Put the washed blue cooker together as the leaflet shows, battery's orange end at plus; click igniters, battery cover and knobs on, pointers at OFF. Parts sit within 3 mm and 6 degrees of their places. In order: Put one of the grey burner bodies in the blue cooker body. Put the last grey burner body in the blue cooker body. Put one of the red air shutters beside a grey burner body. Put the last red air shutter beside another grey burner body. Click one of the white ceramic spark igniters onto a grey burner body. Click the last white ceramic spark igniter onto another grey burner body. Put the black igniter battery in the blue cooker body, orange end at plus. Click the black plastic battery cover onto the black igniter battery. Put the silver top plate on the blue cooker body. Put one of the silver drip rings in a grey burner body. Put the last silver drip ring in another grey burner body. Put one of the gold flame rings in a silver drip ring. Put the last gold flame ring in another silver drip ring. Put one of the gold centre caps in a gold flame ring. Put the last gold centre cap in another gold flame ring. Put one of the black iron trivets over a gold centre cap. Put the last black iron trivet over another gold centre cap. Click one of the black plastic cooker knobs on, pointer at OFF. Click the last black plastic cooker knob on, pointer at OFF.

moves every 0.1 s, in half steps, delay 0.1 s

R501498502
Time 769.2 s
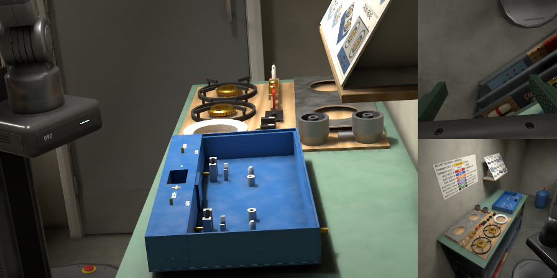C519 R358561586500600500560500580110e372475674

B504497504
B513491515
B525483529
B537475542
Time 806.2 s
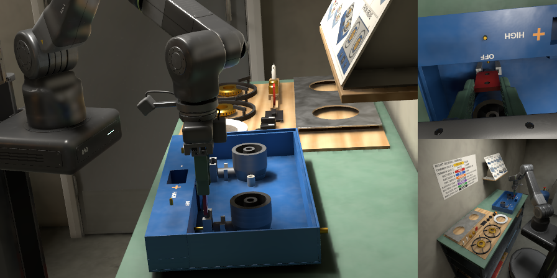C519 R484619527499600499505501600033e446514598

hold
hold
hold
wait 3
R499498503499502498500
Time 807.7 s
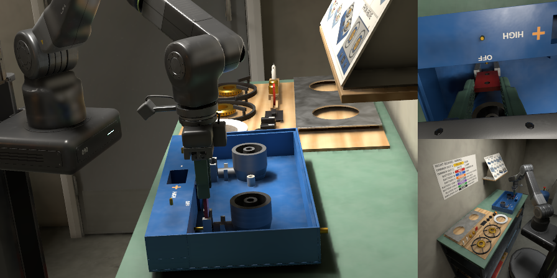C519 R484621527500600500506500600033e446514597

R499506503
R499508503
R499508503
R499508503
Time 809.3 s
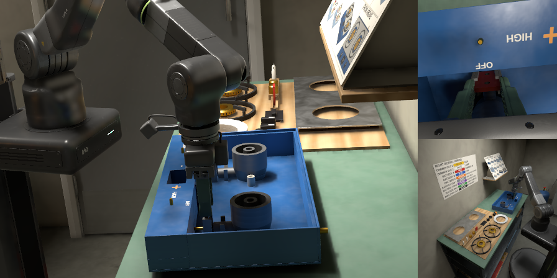C519 R484630527500600500506500600033e448518595

hold
hold
hold
R499498503500500500511
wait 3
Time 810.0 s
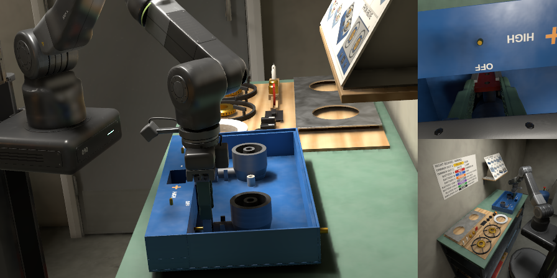C519 R484631527500600500506500600033e449519595

hold
hold
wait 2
R498484501
R497472504
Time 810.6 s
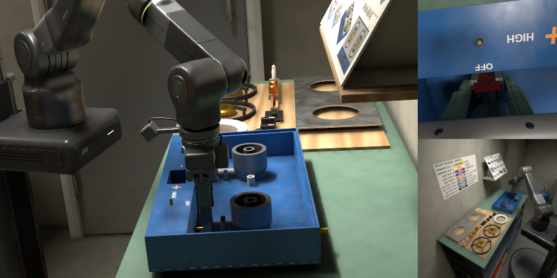C519 R484631527500600500506500600044e449519595

R501468515
R506472530
R513476558
R519480584499502498503
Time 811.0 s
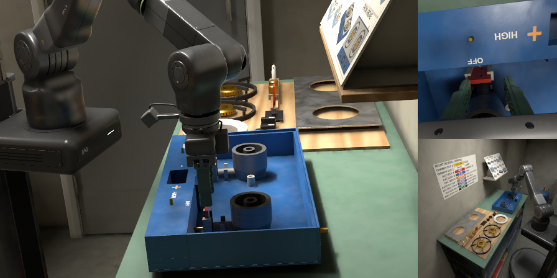C519 R485625531500600500506500600044e448515598

R525484604
R527488612
R527492614
R527494614
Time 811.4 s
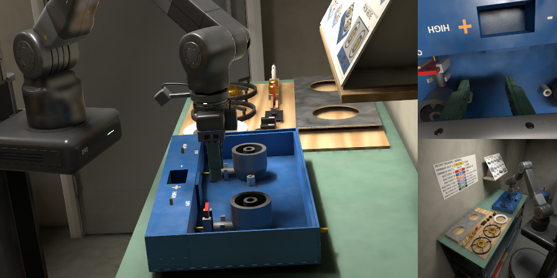C519 R490622553501600499507501600047e448505610

R527496612
R527496612
R527498612503502501500
R527498614
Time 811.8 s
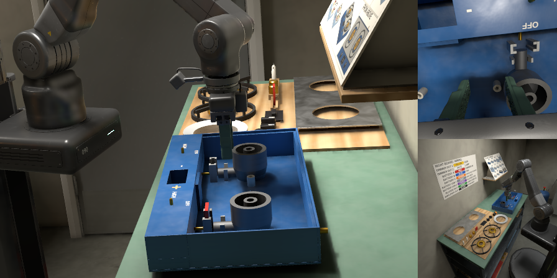C519 R496622577501600499507501600047e450499624

R527498614
R527498612
R527498612
R527498612
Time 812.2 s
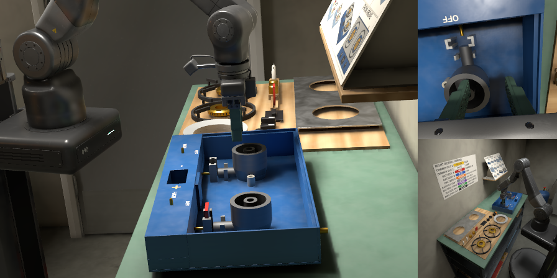C519 R502622601500600500508500600047e452495637

R527500612500502500500
R527498612
R527498612
R526498610
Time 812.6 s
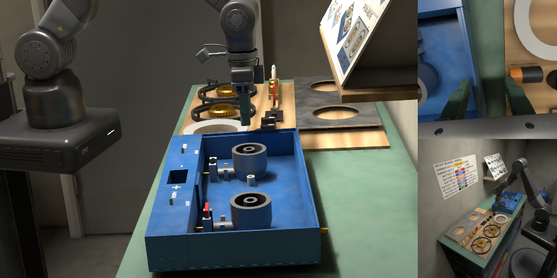C519 R508622625500600499509501600047e453493650

R526500610
R527500612
R527500612502502499500
R527500609
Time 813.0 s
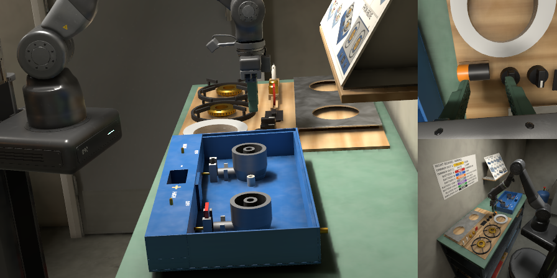C519 R514622648500600499509501600047e455493662

R527500609
R526500610
R526500610
R526502610
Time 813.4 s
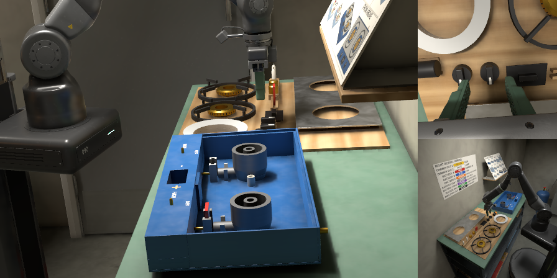C519 R520622672500600500510500599047e457495675

R526502610
R526502610500502500500
R526502610
R525504608
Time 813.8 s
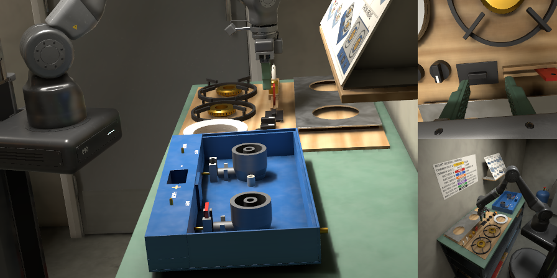C519 R526623696500600499511501599047e459499687

R523506600
R520510590
R514512564
R508510538
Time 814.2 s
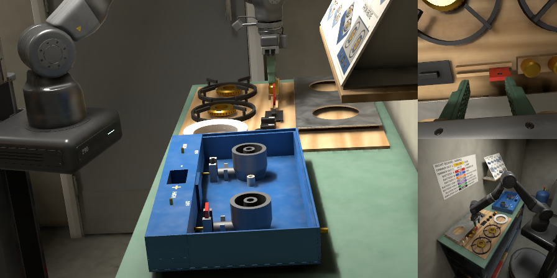C519 R531625717500600499511501599047e461506698

R504504516
hold
R497498499502502499500
hold
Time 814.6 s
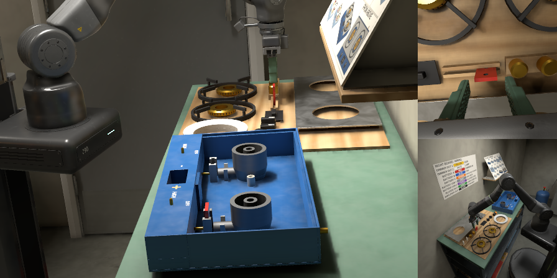C519 R532626720500600499511501599047e462509701

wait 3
R498498496
R497498495
hold
hold
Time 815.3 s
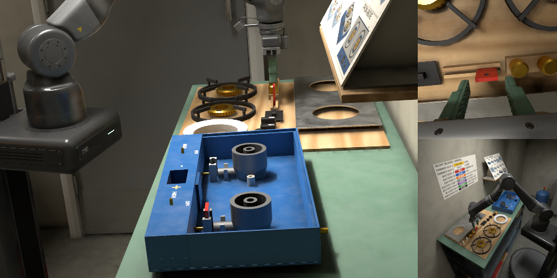C519 R532626720500600500512500599047e462508701

hold
R497512499
R497524499
R497530499
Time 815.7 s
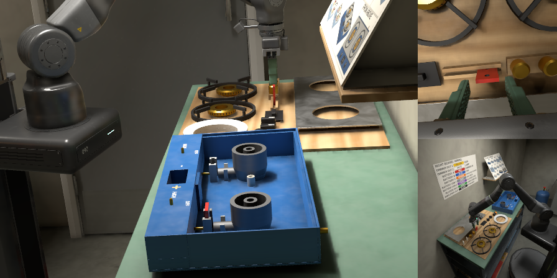C519 R531628720500600500512500599047e463509701

R497526499
R497516499
hold
hold
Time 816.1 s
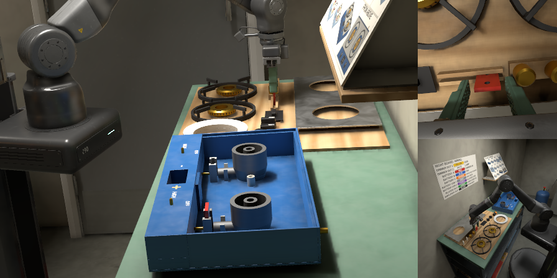C519 R531633720500600500512500599047e465512702

R497498499500500500460
R497498499500500500460
R497498499500500500460
R497498499500500500460
R497498499500500500490
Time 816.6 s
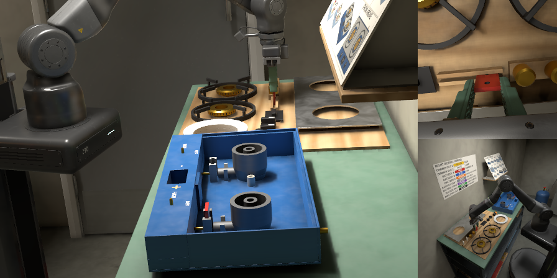C519 R531633720500600500512500599033e465512702

R497498499500500500490
R497498499500500500490
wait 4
R497484499
R497470499
R497458495
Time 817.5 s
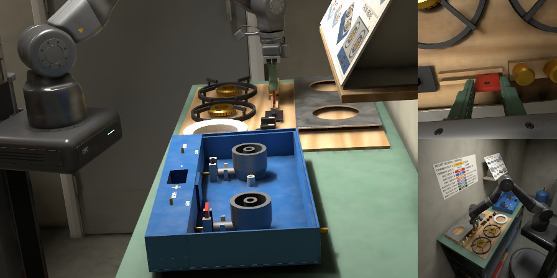C519 R531631720500600500512500599033e465511702

R493452486
R488446466
R480444445
R471450423500498500500
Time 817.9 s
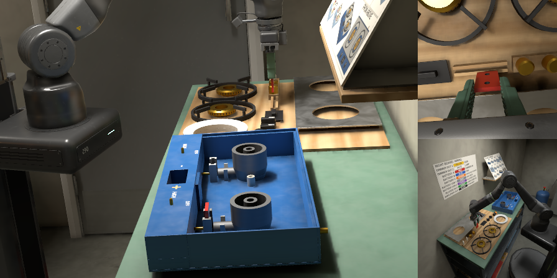C519 R530621715500600500512500599033e460505699

R464458406
R463470398
R462476396500498500500
R461482394
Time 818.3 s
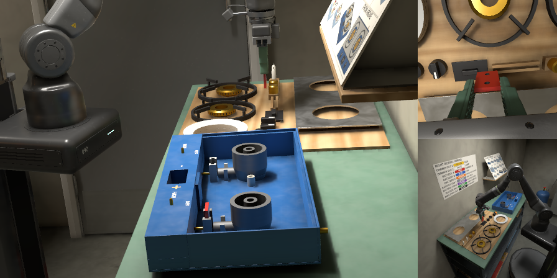C519 R523613695500600500511500599033e454496687

R461486394498498501500
R460490393
R460492393
R460494393500498500500
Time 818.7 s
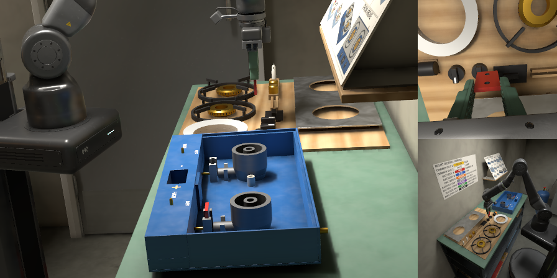C519 R515611673500600500509500600033e448489676

R461496394
R463498393498498501500
R463500393
R461500394
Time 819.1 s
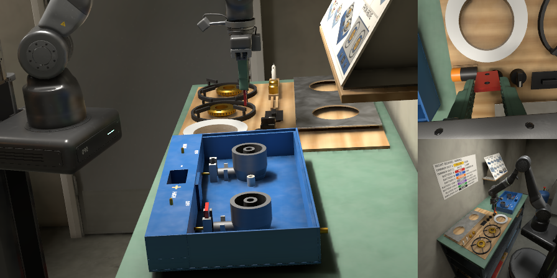C519 R508611650499600500508500600033e445486666

R460500393497498499500
R460500393
R461502394500498500500
R463504393
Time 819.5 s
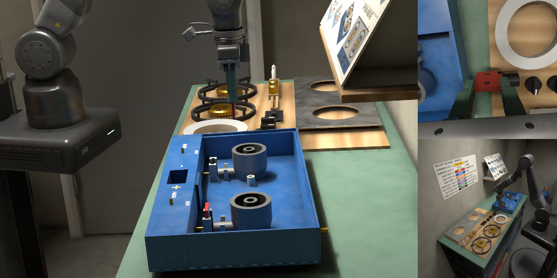C519 R500611627500600500507500600033e442485655

R463508393498498501500
R462510396
R463512398
R465518408498498501500
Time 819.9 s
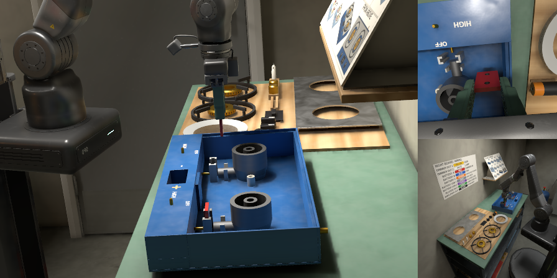C519 R492613604499600500506500600033e441486644

R471522423
R481524449
R489522474
R496512491
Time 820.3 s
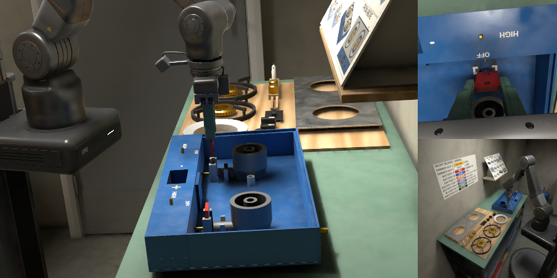C519 R487618590499600500505500600033e443490634

hold
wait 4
R499498503
R500498504
hold
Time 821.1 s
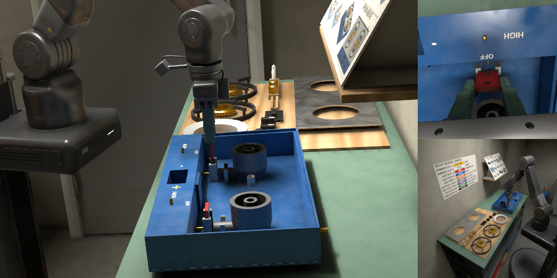C519 R487619589499600499505501600033e444491633

hold
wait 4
R498502501
R498504501501502497500
R498506501
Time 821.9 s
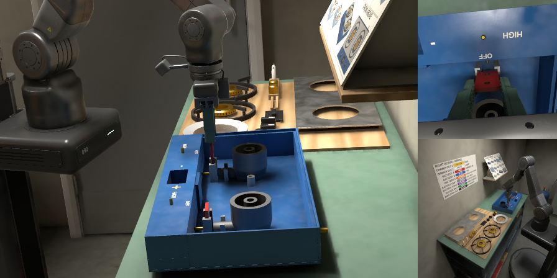C519 R487619590499600499505501600033e444491633

R498508501
R498508501
R500504500
R498500501
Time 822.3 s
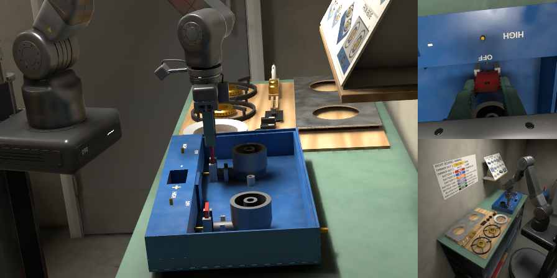C519 R487621590500600500506500600033e445492632

R498500501
R498504501
R499508503
R499508503
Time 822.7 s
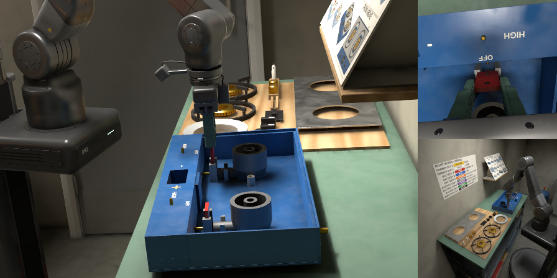C519 R487622589500600500506500600033e445492632

R498508501
R498510501
R498510501
R499510503
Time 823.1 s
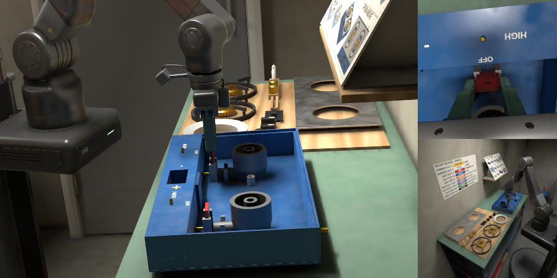C519 R487624589500600500506500600033e447493631

R498510501
R498510501
R498508501
R499510503
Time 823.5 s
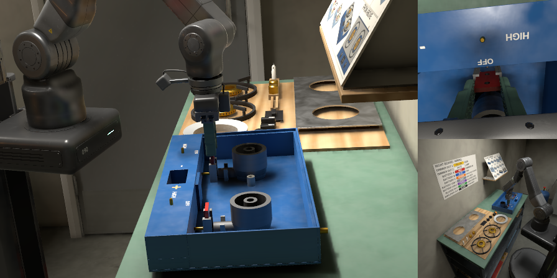C519 R487626589500600500506500600033e448494631

R498510501
R498510501
R498508501
R499510503
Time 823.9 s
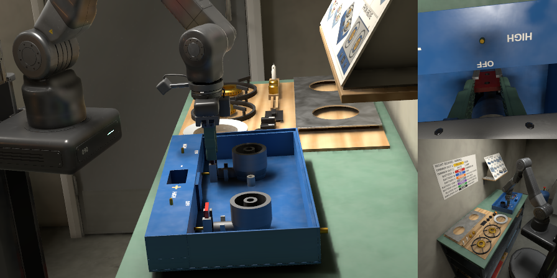C519 R487629589500600500506500600033e449495630

R499510503
R498506501
R498502501
hold
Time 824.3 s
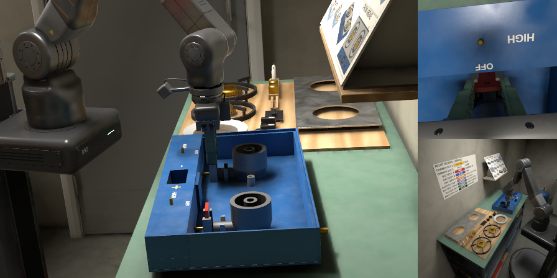C519 R487631590500600500506500600033e451497629

hold
hold
R498498501502500499511
hold
hold
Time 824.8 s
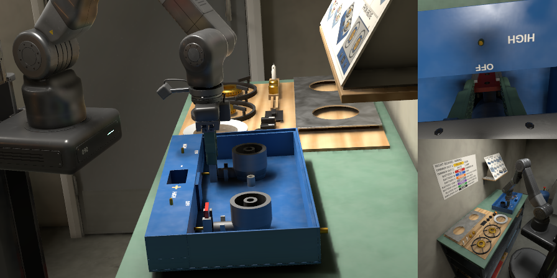C519 R487631590500600500506500600033e451497629

hold
hold
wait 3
R498488501
R499476503
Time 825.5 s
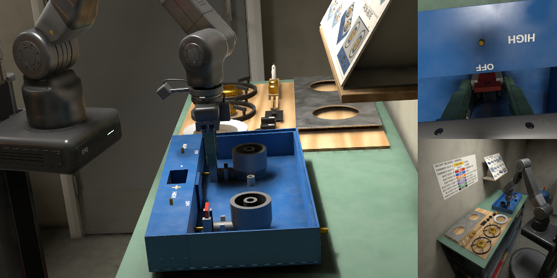C519 R487631590500600500506500600044e451497629

R500470509500502500500
R504470522500506500500
R512474546500512500500
R520478571500518500484
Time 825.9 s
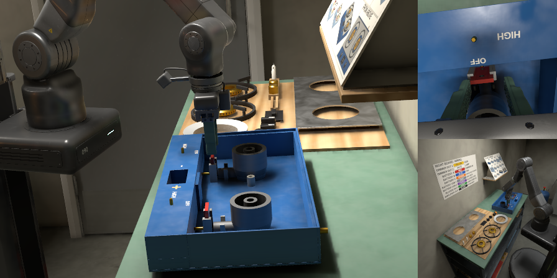C519 R488625593500600500509500600044e448494632

R525484590500524500500
R528488602500528500500
R530490606500528500500
R528492606500528500500
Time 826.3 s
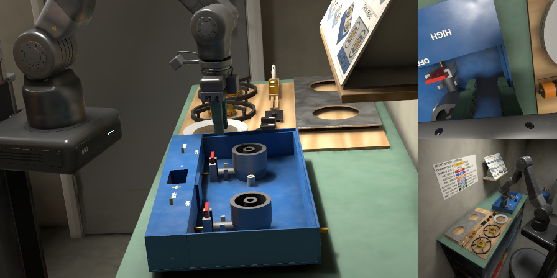C519 R493622612500600500527500596028e447490643

R527494605502528499500
R527494605502528499500
R529496604502528499500
R529496604500528500500
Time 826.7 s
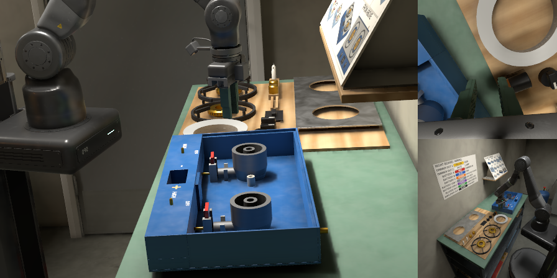C519 R500621634500600500546500589028e448489655

R527498605500528500500
R527498605502528499500
R527498605502528499500
R529498604502528499500
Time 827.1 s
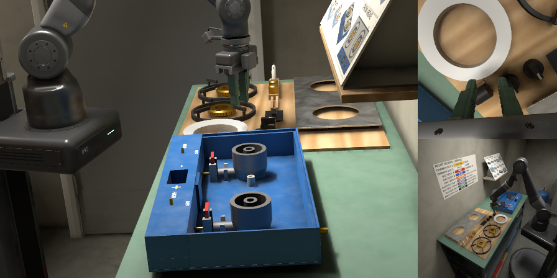C519 R506621657500600499563501577028e449489667

R529498604502528499500
R529498604502528499500
R527498605502528499500
R529498604502528499500
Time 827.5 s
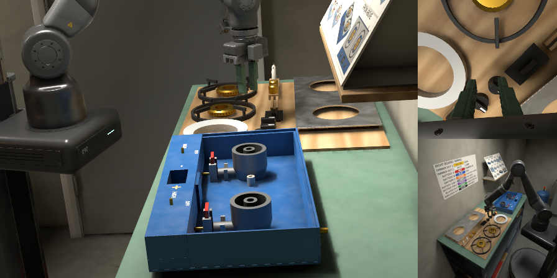C519 R512621679500600499578500563028e451492678

R528498602502528499500
R528500602502526499500
R527500603500526500500
R527498603500528500500
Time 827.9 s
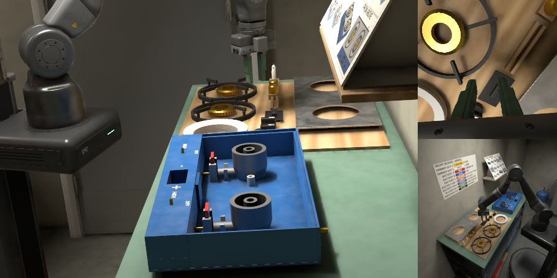C519 R519621702500600500589500546028e453496689

R528498602502528499500
R528500602502528499500
R529500604502528499500
R527500605502528499500
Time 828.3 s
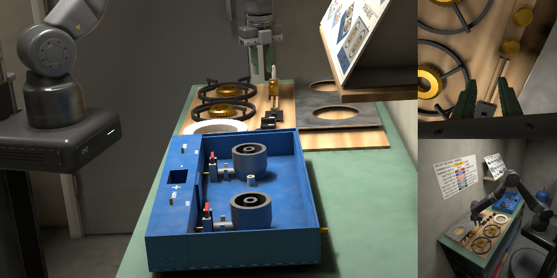C519 R525621724500600499597501526028e456503701

R527502603502528499500
R528502600500528500500
R527504594500526500500
R521504583502522499500
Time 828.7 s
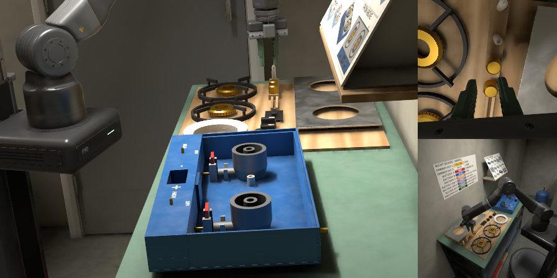C519 R531621746499600499600501505028e459512712

R514506560502516499500
R509504536501510497500
R503502514
R499498503
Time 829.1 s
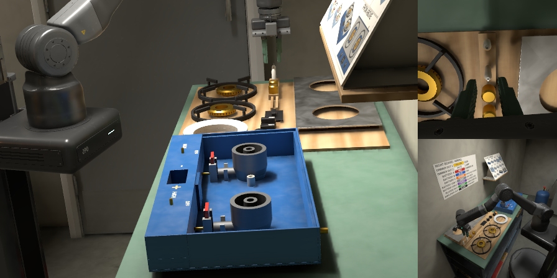C519 R534623758500600499600500495028e461521719

hold
hold
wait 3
R498498496
hold
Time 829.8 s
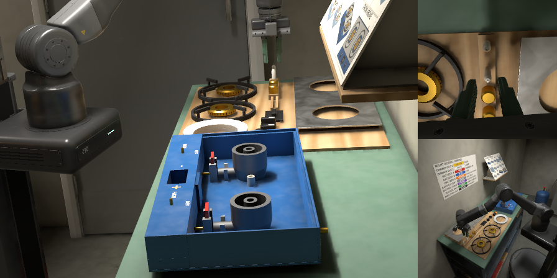C519 R535623758500600500600500495028e461521720

hold
hold
R497504499
R498514501501500502500
R498528501
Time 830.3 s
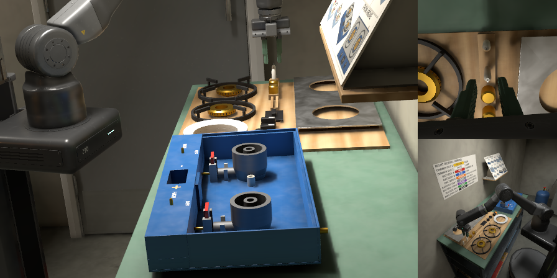C519 R534624757500600500600500495028e462521719

R499538498
R497542499
R497538499
R497532499
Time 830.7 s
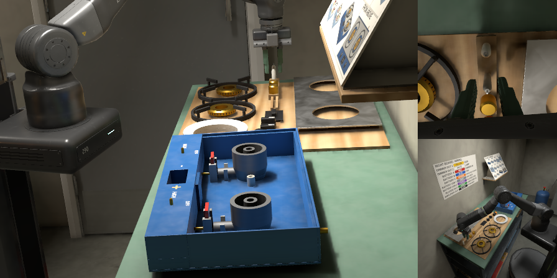C519 R535632758499600500600501495028e464525721

R497522499
R497508499
hold
hold
